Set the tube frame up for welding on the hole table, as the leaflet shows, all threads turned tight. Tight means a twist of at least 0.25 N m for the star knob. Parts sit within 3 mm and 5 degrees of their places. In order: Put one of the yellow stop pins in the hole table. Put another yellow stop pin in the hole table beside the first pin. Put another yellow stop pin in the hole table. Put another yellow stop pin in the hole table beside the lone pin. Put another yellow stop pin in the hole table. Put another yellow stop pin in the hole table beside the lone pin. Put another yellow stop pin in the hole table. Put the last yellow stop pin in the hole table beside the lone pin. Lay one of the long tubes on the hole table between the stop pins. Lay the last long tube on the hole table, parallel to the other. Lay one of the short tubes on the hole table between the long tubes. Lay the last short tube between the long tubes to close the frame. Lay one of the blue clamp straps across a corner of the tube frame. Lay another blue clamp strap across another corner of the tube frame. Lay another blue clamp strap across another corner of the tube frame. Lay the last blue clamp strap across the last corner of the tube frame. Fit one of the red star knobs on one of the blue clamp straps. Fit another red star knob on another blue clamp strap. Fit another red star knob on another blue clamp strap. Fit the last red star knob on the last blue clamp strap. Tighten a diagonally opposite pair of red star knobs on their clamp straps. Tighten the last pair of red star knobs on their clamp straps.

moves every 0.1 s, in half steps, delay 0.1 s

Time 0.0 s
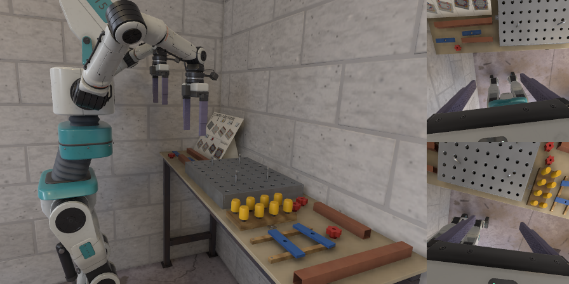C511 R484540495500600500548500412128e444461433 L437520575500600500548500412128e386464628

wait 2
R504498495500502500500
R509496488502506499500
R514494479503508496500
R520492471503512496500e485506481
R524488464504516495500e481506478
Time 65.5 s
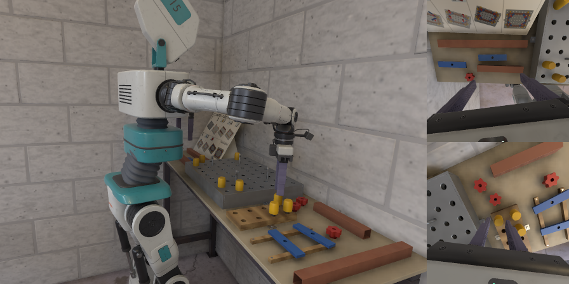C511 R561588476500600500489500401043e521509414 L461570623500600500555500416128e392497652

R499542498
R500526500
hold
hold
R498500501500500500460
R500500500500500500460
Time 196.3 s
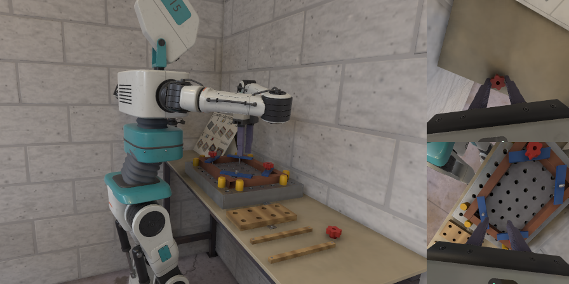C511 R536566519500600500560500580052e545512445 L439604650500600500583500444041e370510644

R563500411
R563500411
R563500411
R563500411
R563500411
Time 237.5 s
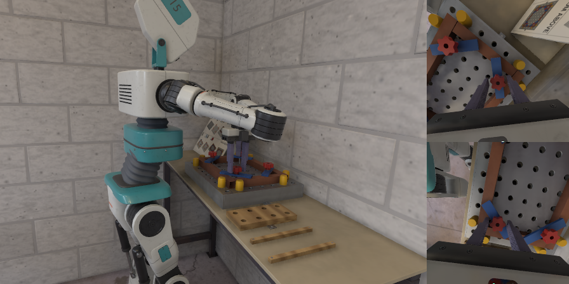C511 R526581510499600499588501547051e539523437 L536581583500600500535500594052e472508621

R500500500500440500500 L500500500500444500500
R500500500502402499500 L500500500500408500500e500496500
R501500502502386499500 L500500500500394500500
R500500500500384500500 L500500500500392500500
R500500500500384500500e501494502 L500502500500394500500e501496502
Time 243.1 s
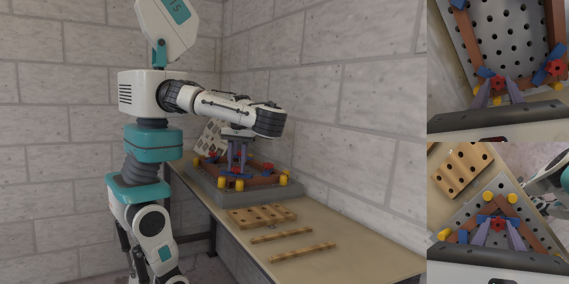C511 R526581510501600500415501552041e540521437 L536581583500600500402500483041e472508621

R503500501500612500500 L498500501500598500500
R503500501500612500500e500504500 L498500501500598500500e500498500
R503500501500604500500 L498500501500594500500
R503500501500582500500 L500500500500576500500
R503500501500564500500 L500500500500560500500
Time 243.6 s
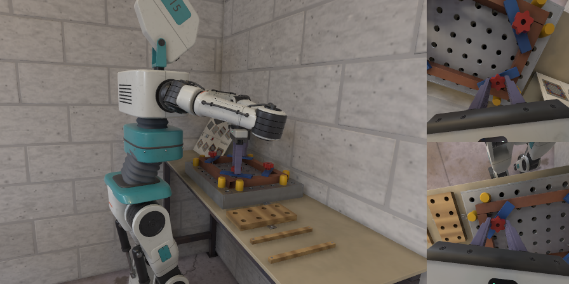C511 R526581510500600499498501600041e540523437 L536581583500600500426500567041e472508621

R503500501500556500500 L500500500500556500500
R503500501500552500500 L498500501500552500500
R503500501500538500500 L498500501500538500500e501494502
R498500501500486500500 L500500500500486500500
hold
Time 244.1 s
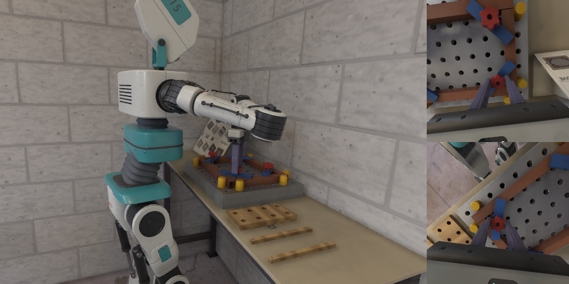C511 R526581510500600500537500593040e539523437 L536581583500600500457500590041e472508621

hold
hold
hold
R498500501500516500500 L500500500500518500500
R498500501500532500500 L500500500500534500500
R498500501500526500500 L500500500500528500500
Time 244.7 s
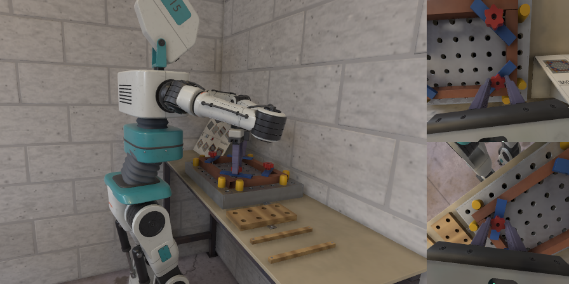C511 R526581510500600500536500593040e539523437 L536581583500600500455500590040e472508621

hold
hold
hold
hold
R498500501500526500500
R498500501500548500500
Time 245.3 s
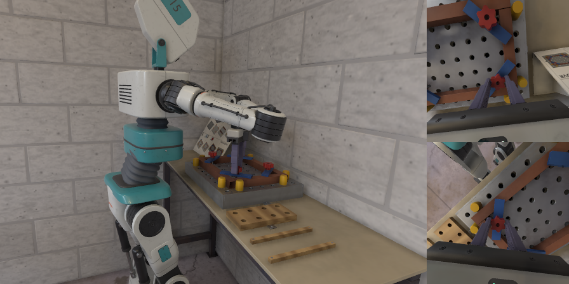C511 R526581510500600500543500590040e539524437 L536581583500600500461500592040e472508621

R498500501500556500500
R500500500500556500500
R500500500500544500500
R500500500500532500500
R500500500500498500500 L500500500500500500500
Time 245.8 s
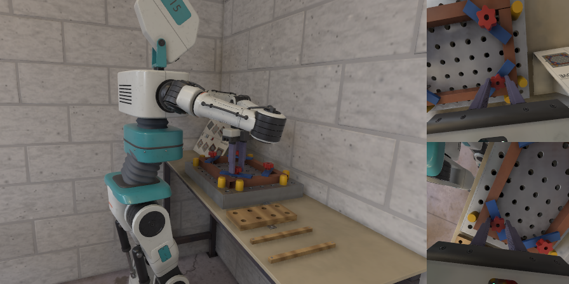C511 R526581510500600500577500563041e539524437 L536581583500600500462500592040e472508621

hold
R500500500500494500500
hold
hold
R500500500500516500500
R500500500500534500500
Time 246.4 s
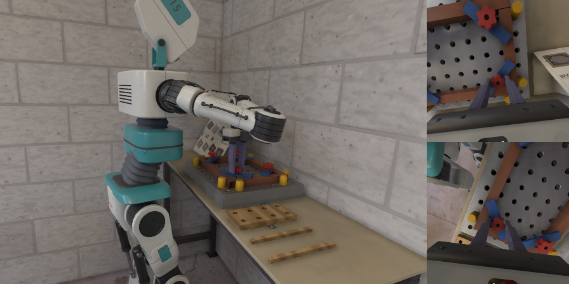C511 R526581510500600500577500564040e539525437 L536581583500600500462500592040e472509621

R500500500500530500500
hold
hold
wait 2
R501500497500504500511 L500500500500500500511
hold
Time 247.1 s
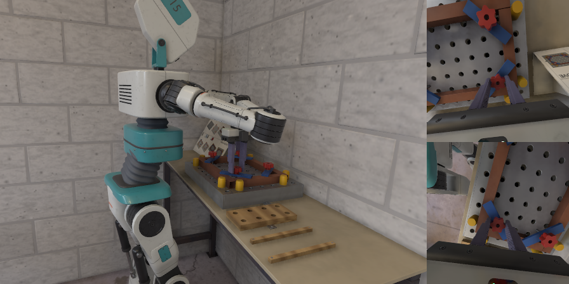C511 R526581511500600500585500553041e539525437 L536581583500600500462500592040e472509621

hold
hold
R500500500
hold
R498486501 L500486500
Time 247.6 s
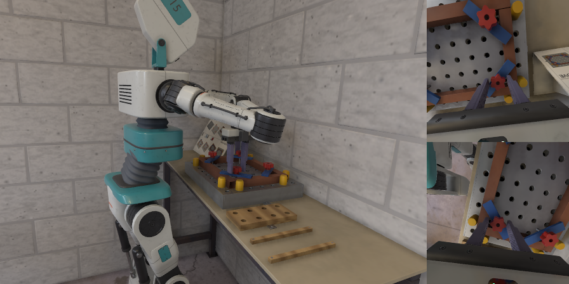C511 R526581510500600500586500551052e539525437 L536581583500600500462500592051e472509621

R500462500 L500460500
R504446503500482500500 L495444498500482500500
R512442505500450500500 L485442494500448500500
R518454508500422500500 L479454491500420500500e491470509
R522476511500406500500 L474476489500404500500e491476509
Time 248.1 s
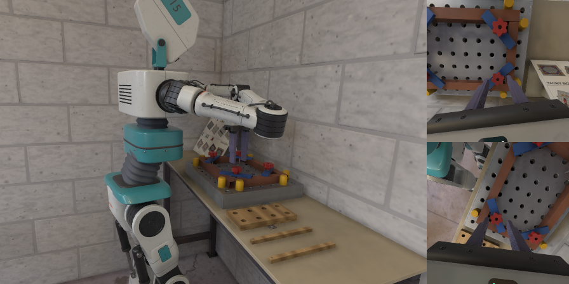C511 R527571511500600500575500566052e541521439 L535571582500600500445500584051e471503622

R524492510500400500500 L473492488500396500500e489490513
R525498509499398498500 L473498488499394503500e493494508
R524500510499396498500e505482504 L471500489499394503500e490494510
R524500510500396500500e504480503 L471502489500396500500e490492510
R525498509502398499500 L473500488500396500500e491492509
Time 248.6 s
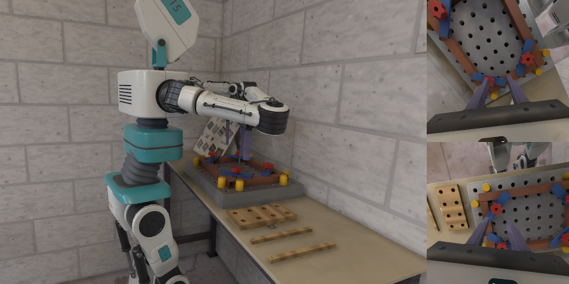C511 R534567514500600499479501598052e543519442 L527567579500600500400500491051e468500625

R524500510502398499500 L473500488500394500500e492488507
R524500510500398500500 L473500488498394501500
R524500510500398500500 L471500489498396501500
R524500510502398499500 L471500489499396503500
R524500510502396499500 L471500489501394502500e493482504
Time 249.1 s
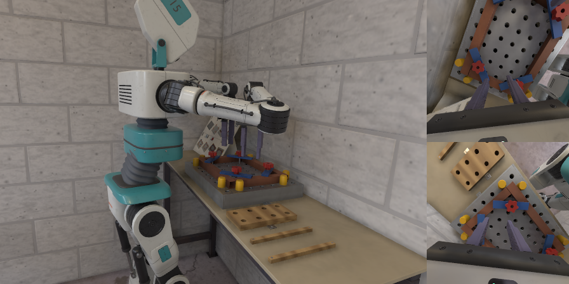C511 R541567517500600500407500537052e544519444 L519567575501600500455500411051e465497628

R524500510500396500500 L473500488500394500500
R524500510499398498500 L473500488498396501500
R524500510502398499500 L471500489498396501500
R524500510502398499500 L473498488500394500500e494482501
R524500510500398500500 L473500488500394500500e492478502
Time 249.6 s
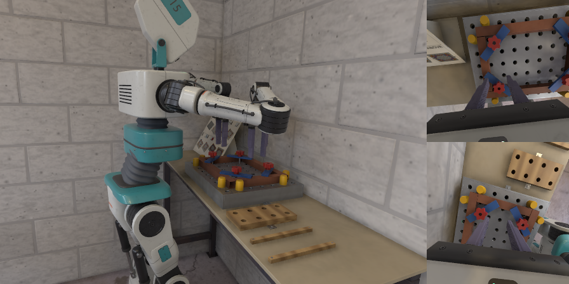C511 R548567519500600500418500442052e545519446 L511567572500600500552500415051e463494629

R524500510500396500500 L471500489498396501500e495480498
R524500510499396498500 L471502489498396501500
R524500510501398497500 L474504489500398500500
R524500510500398500500 L478510489500414500500
R523500508500396500500e505490509 L485520493498438501500
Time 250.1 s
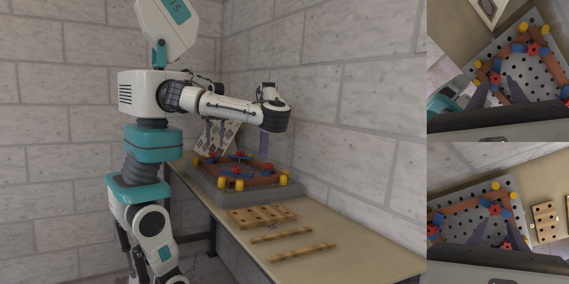C511 R554567522500600500504500400052e546519449 L503568569501600500600500496051e461488630

R523502508500398500500 L491520496498464501500
R524504510500402500500 L496510500500486500500
R518512508502416499500
R512520505501440497500
R508520502499466498500
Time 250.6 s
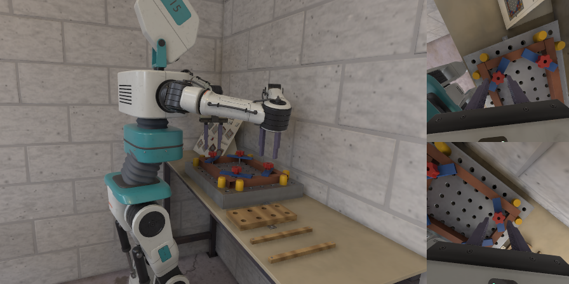C511 R560569524499600500580501440052e547518452 L501571568500600500598500519051e461489630

R504510503500486500500
hold
hold
hold
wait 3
R500518500 L501516502
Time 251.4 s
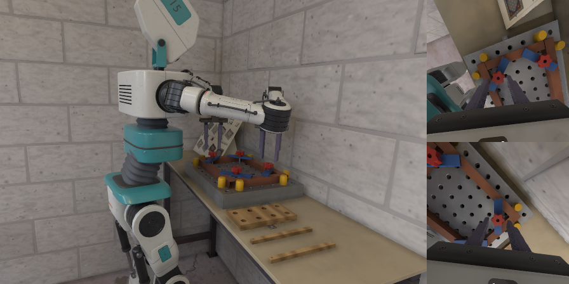C511 R560571525500600500586500449052e547519452 L501571568500600500598500519051e461489630

R500534500 L504534503e506514499
R501538502 L503538501e509514495
R501532502500500500460 L500532500500500500460e507512496
R500520500500500500460 L500518500500500500460
R499506498500500500460 L500506500500500500460
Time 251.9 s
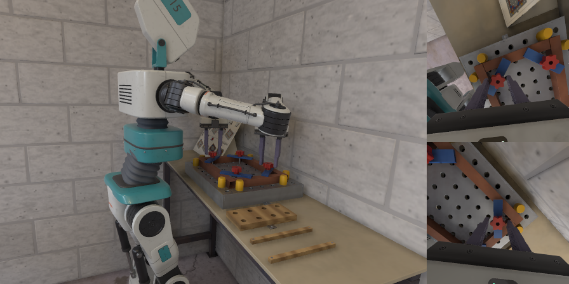C511 R561579525499600500586500449052e546522452 L502579568500600500598500519051e463492629

L500500500
R500498500500500500460 L500500500500500500490
R500500500500500500490 L500500500500500500490
R500500500500508500490 L500500500500508500490
R500500500500548500490 L500500500500548500500
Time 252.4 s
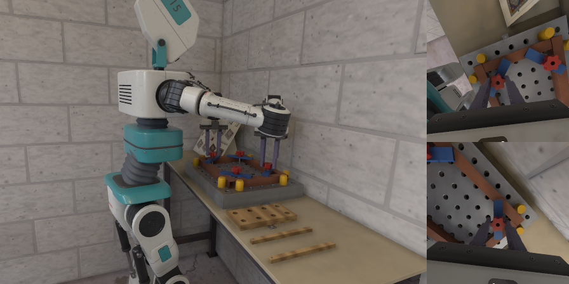C511 R560580525499600500586500449040e546522452 L502579568500600500598500519040e463492629

R500500500500590500500 L500500500500592500500
R500500500500608500500 L500500500500610500500e499506503
R500500500500612500500 L500500500500614500500
R500500500500612500500 L500500500500614500500
R502500499500612500500 L500500500500614500500
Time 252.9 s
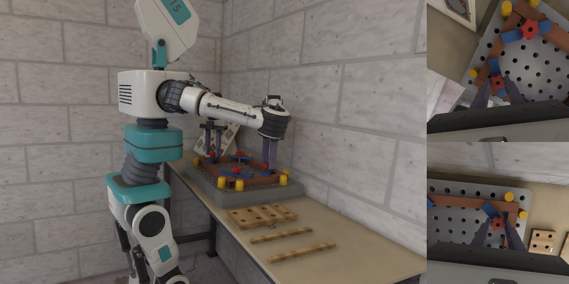C511 R560580525500600500523500403040e546524452 L502579568500600500582500442040e463494630

R502500499500612500500 L500500500500614500500e499506503
R502500499500612500500 L500500500500614500500
R502500499500612500500 L500500500500614500500
R502500499500612500500 L500500500500614500500e499508503
R502500499500612500500 L500500500500614500500
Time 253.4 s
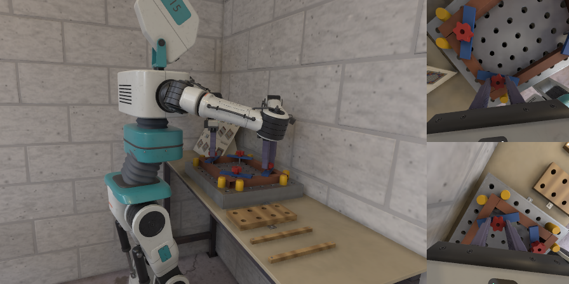C511 R560580525500600501425500433040e546525452 L502579568500600500486500401040e463497631

R502500499500612500500 L500500500500614500500e500502500
R502500499500612500500 L500500500500614500500
R502500499500612500500 L500500500500614500500
R500500500500612500500 L500500500500614500500
R500500500500612500500 L500500500500614500500e500502500
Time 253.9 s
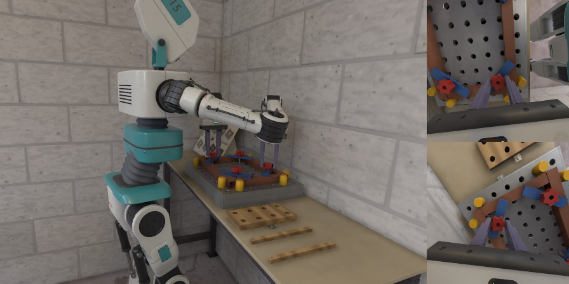C511 R561580525501600500406500535040e545528453 L502579568500600500405500468040e463499631

R500500500500612500500 L500500500500614500500
R500500500500612500500e501498502 L500500500500614500500
R500500500500612500500e504484498 L500500500500614500500
R500500500500612500500 L500500500500614500500
R500500500500612500500 L500500500500614500500e500502500
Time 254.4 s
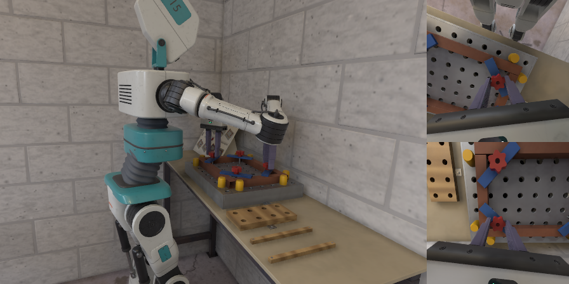C511 R561580525500600500486501599040e545528453 L502580568500600500429500570040e463500631

R500500500500612500500 L500500500500614500500
R500500500500612500500 L500500500500614500500
R500500500500612500500 L500500500500614500500e500502500
R500500500500612500500 L500500500500614500500
R500500500500604500500 L500500500500606500500
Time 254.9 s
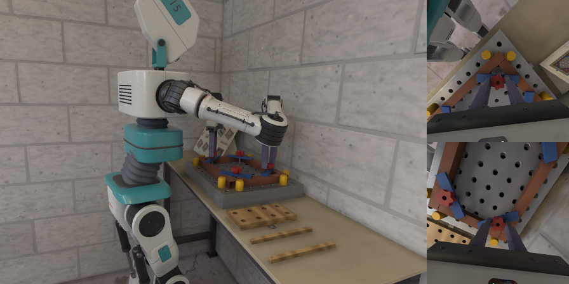C511 R561580525500600499581500559040e545530454 L502580568500600500530500595040e463502631

R500498500500564500500 L500500500500566500500
hold
hold
L500500500500500500500
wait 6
R500496500500502500511 L500500500500500500511
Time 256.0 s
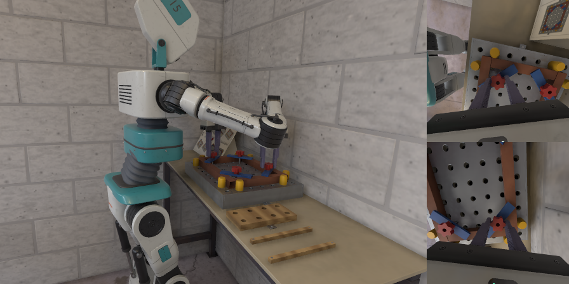C511 R560580525500600499599501513040e545531454 L502580568500600500573500568040e463503632

hold
hold
hold
hold
hold
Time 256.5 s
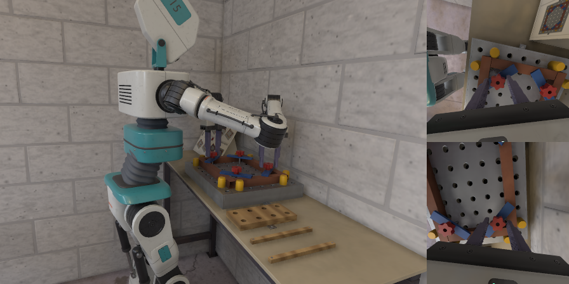C511 R561579525500600500599500512051e545531454 L502580568500600500573500568051e463503632

R500502500500476500500 L500500500500474500500e500494500
R500502500500434500500 L500500500500428500500
R500500500500408500500 L500500500500396500500
R500502500500400500500 L500500500500386500500e501492497
R500500500500398500500 L500500500500386500500
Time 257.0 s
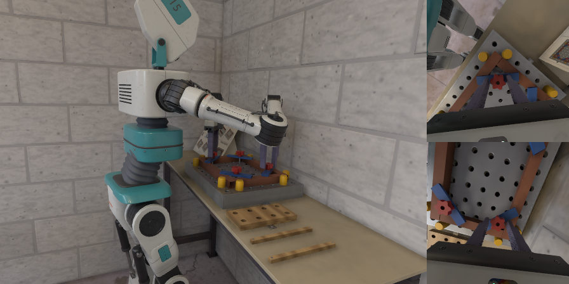C511 R561580525500600499580501560051e545530454 L502580568500600500523500597051e463502632

R500500500500398500500 L500498500500388500500
R500500500500398500500 L500500500500386500500
R500500500500400500500 L500500500500386500500e501490497
R500500500500400500500 L500500500500388500500
R500500500501398502500 L500500500501388502500
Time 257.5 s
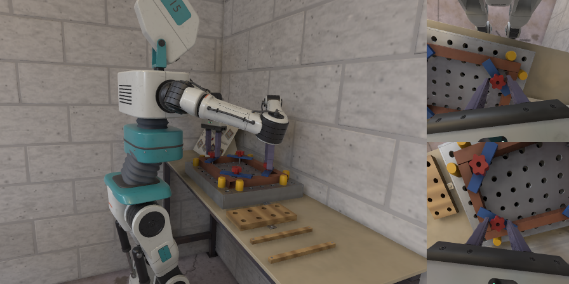C511 R561580525500600499494501600051e545528453 L502580568500600500424501565051e462500631

R500500500501398502500 L500500500501386502500
R502500499502400499500 L500500500500386500500e501490497
R500498500502400499500 L500500500500386500500
R500498500500398500500 L500500500500386500500
R500500500500398500500 L500500500500386500500
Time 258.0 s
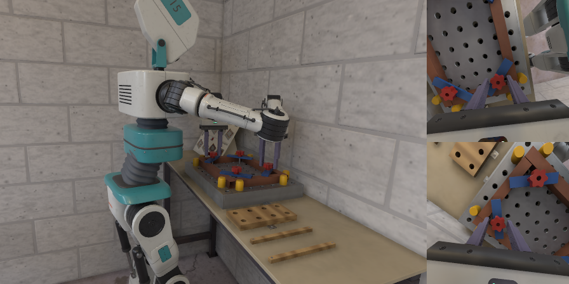C511 R561579525500600500414500551051e546526452 L502580568500600500408500461051e463499631

R500502500500400500500 L500500500500386500500e501490497
R500500500500400500500 L500500500500388500500
R500500500500398500500 L500500500500388500500
R500500500500398500500 L500500500500386500500
R500500500500400500500 L500500500500386500500e501490497
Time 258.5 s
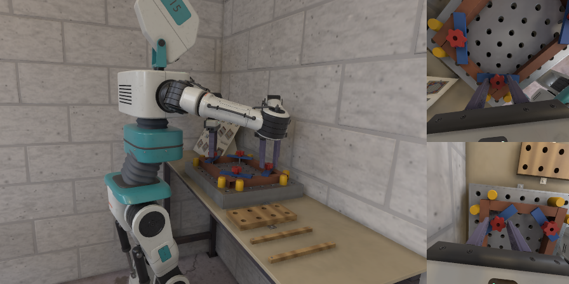C511 R561580525500600500410500456051e546524452 L502580568500600500492500400051e463498631

R500500500500400500500 L500500500500386500500
R500500500500398500500 L500500500498386501500
R500500500500398500500 L500500500498388501500e499490498
R500500500500400500500e502488499 L500500500500388500500
R499500498500400500500 L500498500500386500500
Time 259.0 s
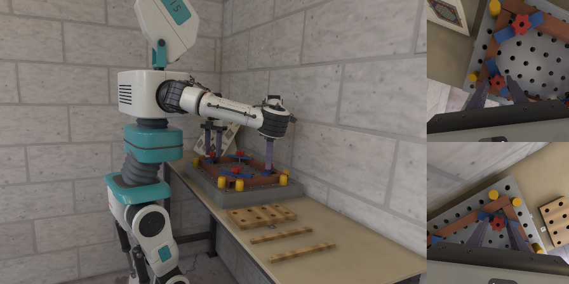C511 R561580525500600500486500401051e546523452 L502580568500600500585500448051e463495630

R500500500500398500500 L500500500500386500500
R499500503500422500460 L500500500500412500460
R500500500500464500460 L500500500500460500460
R500500500500492500460 L500500500500492500460
R500500500500500500460
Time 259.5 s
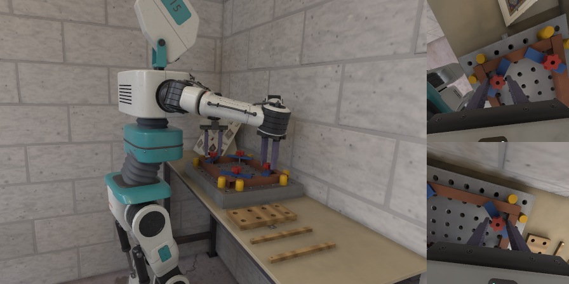C511 R561580525500600501549501413041e546521451 L502580568500600500598500518045e463494630

R500500500500500500490 L500500500500500500460
R500500500500500500490
R500500500500524500490 L500500500500526500500
R500500500500566500500 L500500500500574500500e500500500
R500500500500594500500 L500500500500604500500
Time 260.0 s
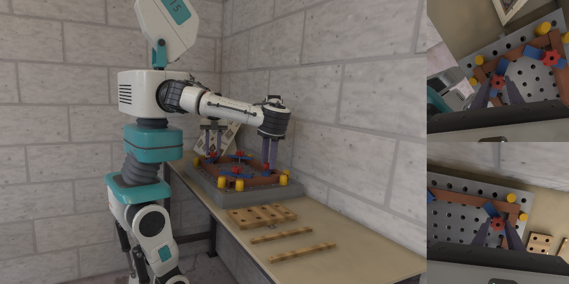C511 R561580525500600501535501407040e546522451 L502580568500600500600500502040e463494630

R500500500500602500500 L500500500500612500500
R500500500500602500500 L500500500500614500500e499508503
R500500500500602500500 L500500500500614500500
R500500500500602500500 L500500500500614500500
R500500500500602500500 L500500500500614500500e499504503
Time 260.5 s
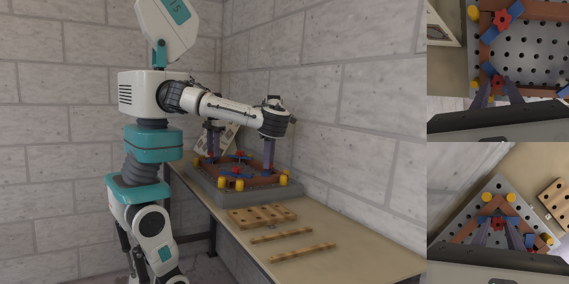C511 R561580525500600501451501413040e546523452 L502580568500600500557500418040e463496630

R500500500500602500500 L500500500500614500500
R500500500500602500500 L500500500500614500500
R500500500500602500500 L500500500500614500500e499508503
R500500500500602500500 L500500500500614500500
R500500500500602500500 L500500500500614500500e500504500
